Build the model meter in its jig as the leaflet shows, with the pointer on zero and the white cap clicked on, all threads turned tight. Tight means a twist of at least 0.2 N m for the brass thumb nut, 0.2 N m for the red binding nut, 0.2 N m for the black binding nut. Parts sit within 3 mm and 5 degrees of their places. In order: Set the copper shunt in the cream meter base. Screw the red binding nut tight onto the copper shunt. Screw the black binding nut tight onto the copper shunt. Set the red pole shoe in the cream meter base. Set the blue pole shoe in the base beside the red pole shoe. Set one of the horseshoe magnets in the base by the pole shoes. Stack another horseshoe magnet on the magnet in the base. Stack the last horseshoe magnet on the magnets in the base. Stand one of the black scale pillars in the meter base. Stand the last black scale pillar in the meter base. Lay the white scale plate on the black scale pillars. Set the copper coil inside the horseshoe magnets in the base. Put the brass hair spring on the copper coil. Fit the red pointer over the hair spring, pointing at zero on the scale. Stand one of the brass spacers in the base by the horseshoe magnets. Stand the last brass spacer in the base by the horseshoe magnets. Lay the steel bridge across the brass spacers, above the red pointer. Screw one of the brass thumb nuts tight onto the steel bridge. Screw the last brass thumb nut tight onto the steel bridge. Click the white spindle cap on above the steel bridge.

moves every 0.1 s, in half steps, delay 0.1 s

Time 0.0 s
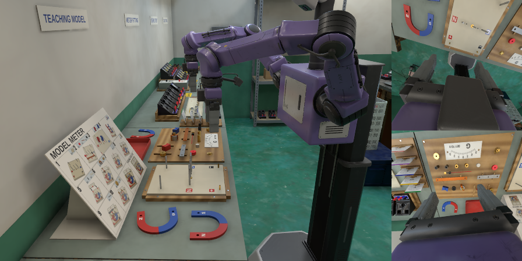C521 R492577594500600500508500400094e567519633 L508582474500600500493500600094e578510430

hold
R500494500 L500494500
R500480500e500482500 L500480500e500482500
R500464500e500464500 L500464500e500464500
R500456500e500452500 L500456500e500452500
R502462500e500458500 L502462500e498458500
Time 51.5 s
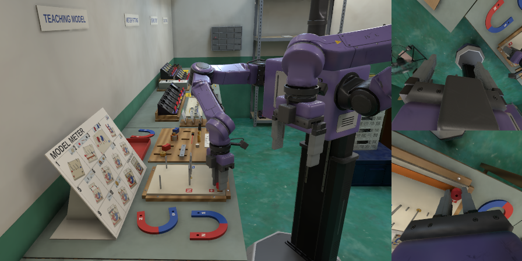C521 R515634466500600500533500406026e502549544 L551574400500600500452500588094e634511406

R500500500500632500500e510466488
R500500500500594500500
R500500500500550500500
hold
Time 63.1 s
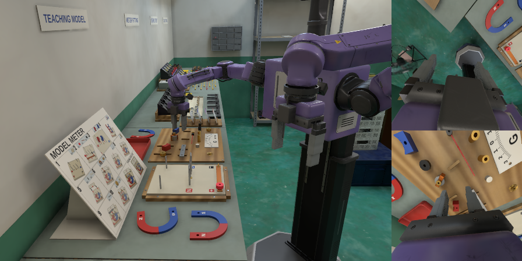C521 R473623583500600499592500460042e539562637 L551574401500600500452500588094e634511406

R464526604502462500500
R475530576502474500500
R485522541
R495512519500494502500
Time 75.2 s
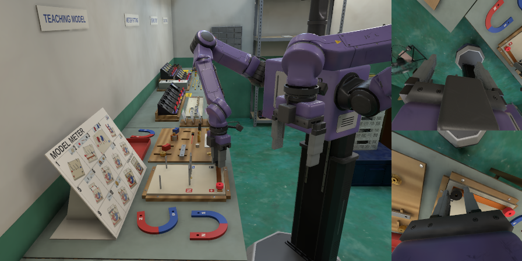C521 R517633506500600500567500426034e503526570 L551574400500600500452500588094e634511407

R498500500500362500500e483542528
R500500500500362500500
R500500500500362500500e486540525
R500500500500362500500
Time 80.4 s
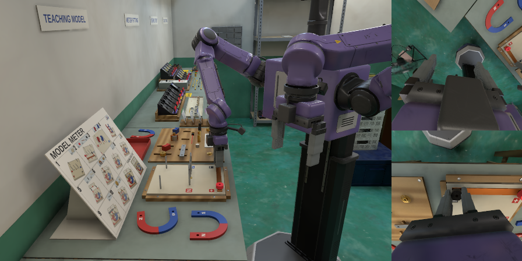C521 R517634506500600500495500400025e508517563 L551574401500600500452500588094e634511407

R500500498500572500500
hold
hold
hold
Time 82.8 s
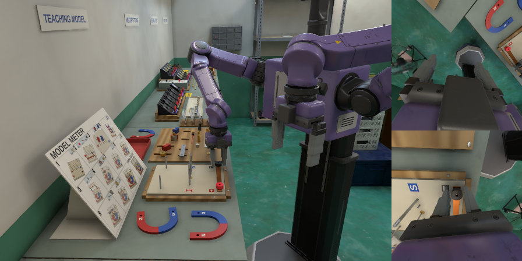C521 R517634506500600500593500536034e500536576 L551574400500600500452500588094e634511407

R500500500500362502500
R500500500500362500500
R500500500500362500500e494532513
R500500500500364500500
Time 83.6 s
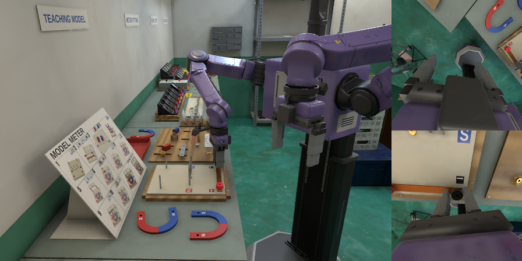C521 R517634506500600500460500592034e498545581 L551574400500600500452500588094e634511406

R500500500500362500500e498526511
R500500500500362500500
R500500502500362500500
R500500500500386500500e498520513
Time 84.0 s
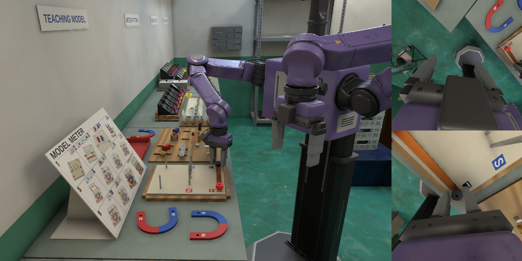C521 R517634506500600500406500535034e498549582 L551574400500600500452500588094e634511407

R500500500500428500500
hold
hold
R500500500500500500466
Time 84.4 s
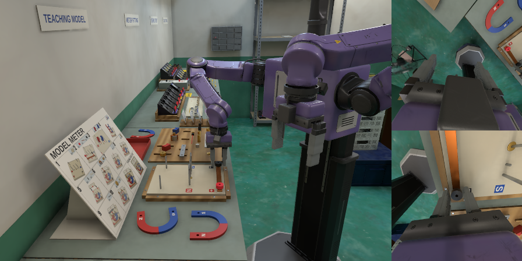C521 R517634506500600500400500494034e498551583 L551574400500600500452500588094e634511406

hold
hold
hold
R500500500500524500500
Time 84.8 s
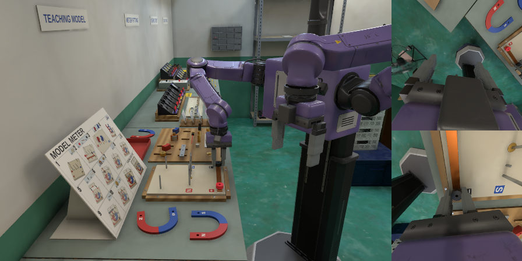C521 R517634506500600500400500494025e498551583 L551574400500600500452500588094e634511406

R500500500500568500500
R500500500498608500500e501482496
R500500500498630500500
R500500500500636500500e501480496
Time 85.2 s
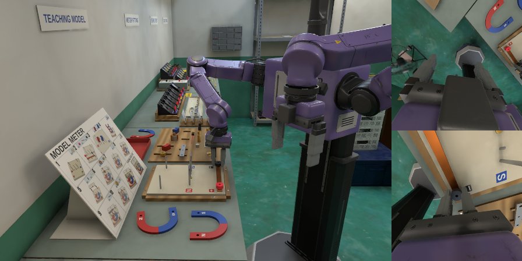C521 R517634506500600500409500542025e498548582 L551574400500600500452500588094e634511406

R500500500500636500500
R500500500500638500500e502476489
R500500500500638500500
R500500500498638500500e503476491
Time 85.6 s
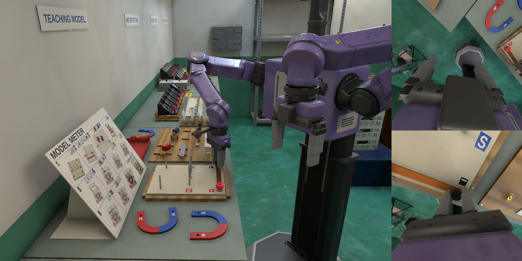C521 R516634506500600500467499595025e498544580 L551574400500600500452500588094e634511407

R500500500498638500500
R502500500498638500500e504480489
R502500500498638500500
R502500500498638500500e506474489
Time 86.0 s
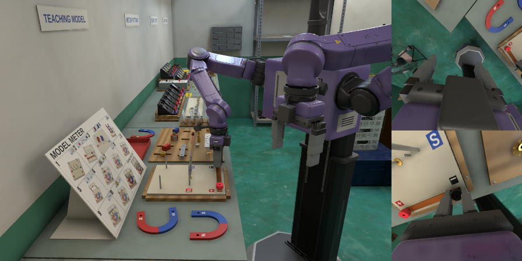C521 R516634506500600500546500589025e499540578 L551574401500600500452500588094e634511406

R502500498498638500500
R502500498500638500500e507470482
R500500498500638500500
R500500498500638500500e509470482
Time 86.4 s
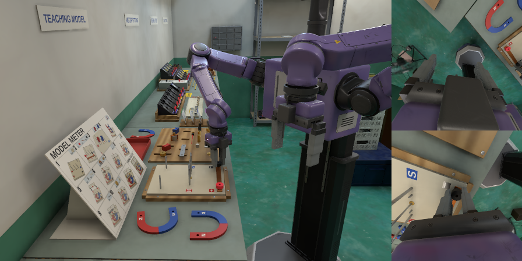C521 R517634506500600500596500529025e500534575 L551574401500600500452500588094e634511407

R500500498500638500500
R500500498500638500500e511468480
R500500498500638500500
R500500498500638500500e514466477
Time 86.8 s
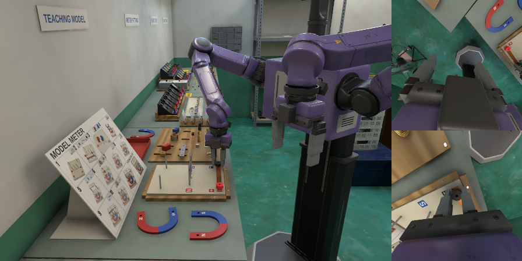C521 R517634506500600500587500451025e502528572 L551574401500600500452500588094e634511407

R500500498500638500500
R500500498500638500500e519464472
R500500498500638500500
R500500498500638500500e524460465
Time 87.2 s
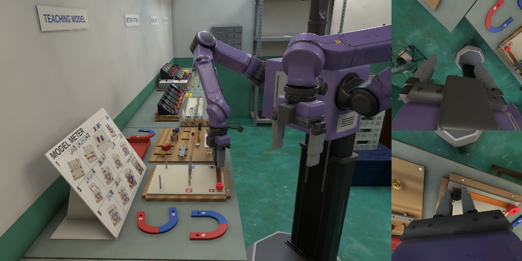C521 R517634506500600500525500403025e505522567 L551574401500600500452500588094e634511407

R500500498500638500500
R500500498500614500500e525466469
R500500498500572500500
hold
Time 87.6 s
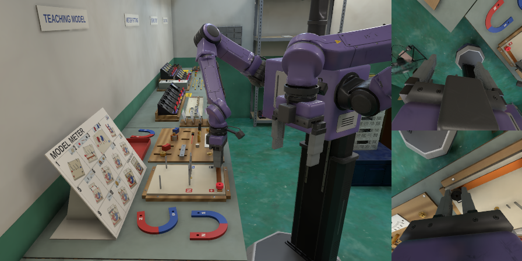C521 R517634506500600500458500409025e510516561 L551574401500600500452500588094e634511407

hold
hold
hold
R500500498500500500510
R500500498500500500509
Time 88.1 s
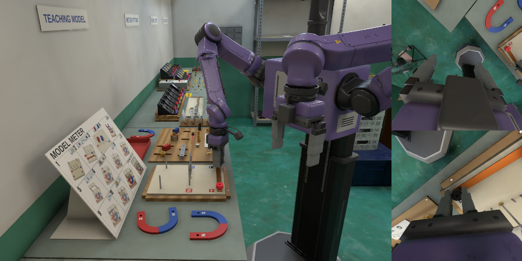C521 R517634506500600500455500411025e510516561 L551574401500600500452500588094e634511407

hold
hold
R500500502500474500500
R500500502500432500500e482522524
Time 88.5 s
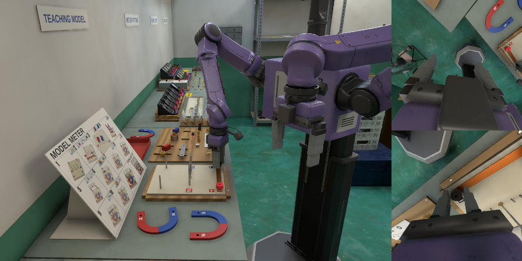C521 R517634506500600500455500411034e510516561 L551574400500600500452500588094e634511407

R500500502500392500500
R498500500500370500500e471542540
R498500500500364500500
R500500500500362500500e474544535
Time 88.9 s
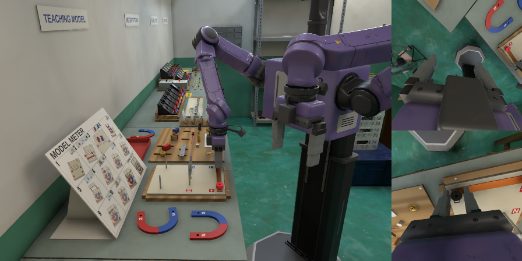C521 R517634506500600500513500401034e505522567 L551574400500600500452500588094e634511407

R500500500500362502500
R500500500500362500500e479542530
R500500500500362500500
R500500500500362500500e485540527
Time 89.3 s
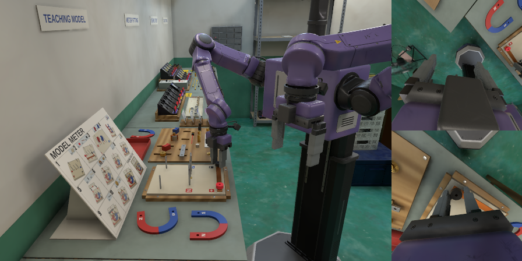C521 R517634506500600500581500441034e502529572 L551574400500600500452500588094e634511406

R500500500500362500500
R500500502500364500500e488538524
R500500502500364500500
R500500500500362500500e491534518
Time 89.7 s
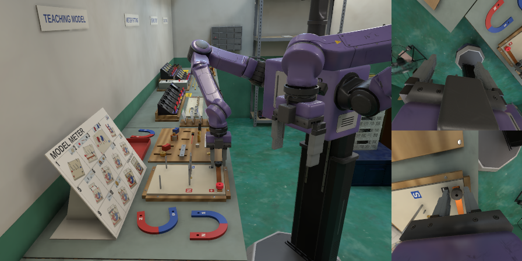C521 R517634506500600500599500517034e500535575 L551574400500600500452500588094e634511406

R500500500500362500500
R500500500500362500500e493534516
R500500500498362500500
R500500500498362500500
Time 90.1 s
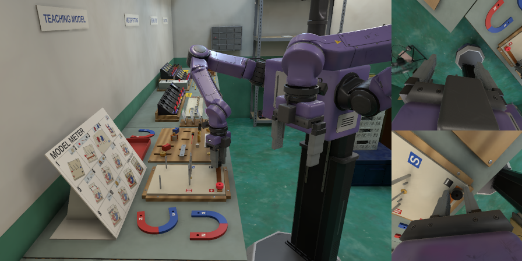C521 R517634506500600501556499583034e499540578 L551574400500600500452500588094e634511407

R500500500498362500500e496530513
R500500500500362500500
R500500502500362500500e497530515
R500500502500362502500
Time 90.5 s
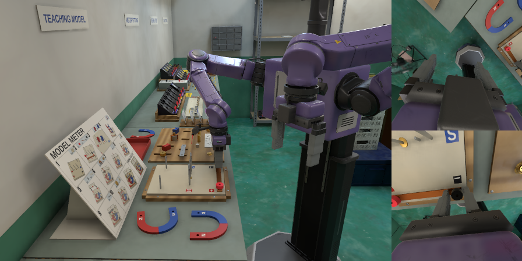C521 R517634506500600500479500598034e498544580 L551574400500600500452500588094e634511406

R500500500498362500500e498526513
R500500500500362500500
R500500500500362500500e498526513
R500500500500362500500
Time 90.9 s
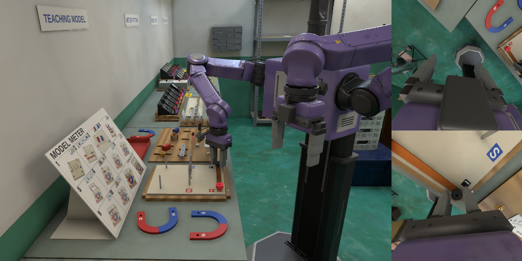C521 R517634506500600500415500553034e498548582 L551574400500600500452500588094e634511406

R500500500500386500500
R500500500500430500500
R500500500500470500500
hold
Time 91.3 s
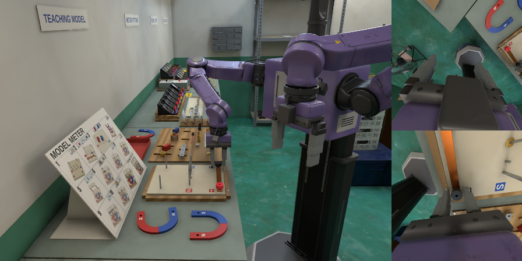C521 R516634506500600500400500496034e498550583 L551574400500600500452500588094e634511407

R500500500500498500466
R500500500500500500500
hold
hold
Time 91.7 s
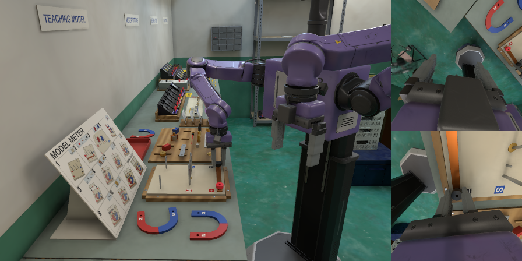C521 R517634506500600500400500494026e498550583 L551574400500600500452500588094e634511407

R500500500500524500500e500502500
R500500500500568500500
R500500500500608500500e501488494
R500500500500630500500
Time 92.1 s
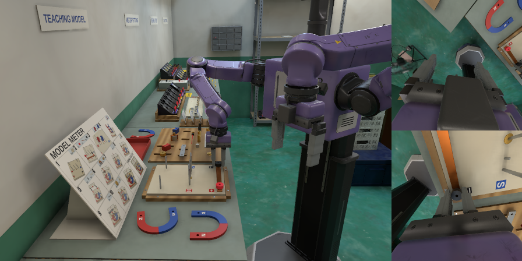C521 R517634506500600500403500524026e498549582 L551574400500600500452500588094e634511407

R500500500500636500500e501480494
R500500500500638500500
R500500500500638500500e502476489
R500500500500638500500
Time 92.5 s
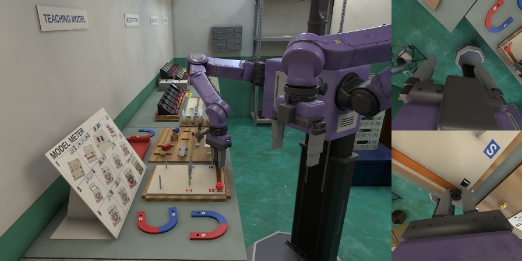C521 R516634506500600500449500586026e498545581 L551574401500600500452500588094e634511407

R500500500500638500500e503478491
R502500500500638500500
R502500500500638500500e504476487
R502500500500638500500
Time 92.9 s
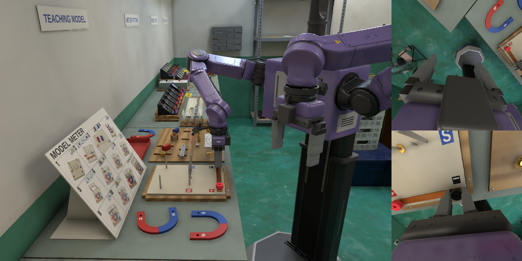C521 R516634506500600500527500596026e499541579 L551574401500600500452500588094e634511407

R502500500500638500500e505472485
R502500498500638500500
R502500498500638500500e505474485
R502500498500638500500
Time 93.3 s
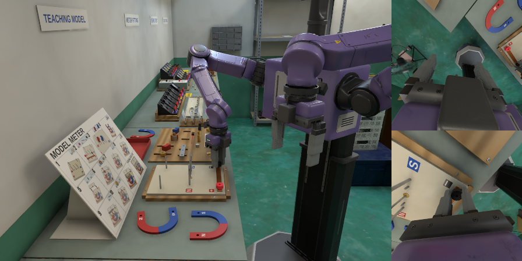C521 R516634506500600500588500547026e500536576 L551574401500600500452500588094e634511407

R500500498500638500500e507472484
R500500498500638500500
R500500498500638500500e511468480
R500500498500638500500
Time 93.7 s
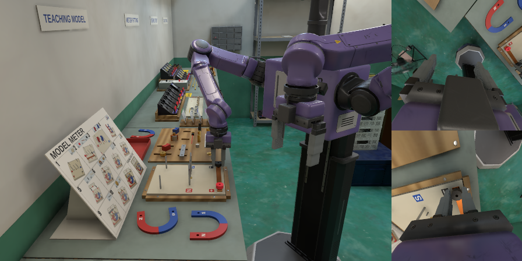C521 R517634506500600500595500469026e501531573 L551574401500600500452500588094e634511406

R500500498500638500500e514466477
R500500498500638500500
R500500498500638500500e517464472
R500500498500638500500
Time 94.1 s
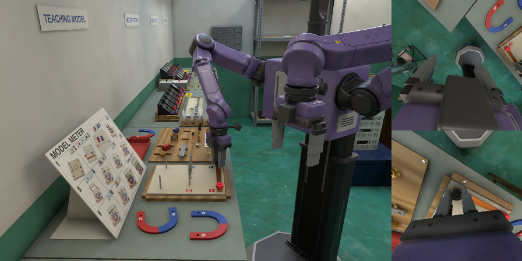C521 R517634506500600500544500410026e504524568 L551574401500600500452500588094e634511407

R500500498500638500500e523460467
R500500498500638500500
R500500498498614500500e525466471
R500500498498572500500
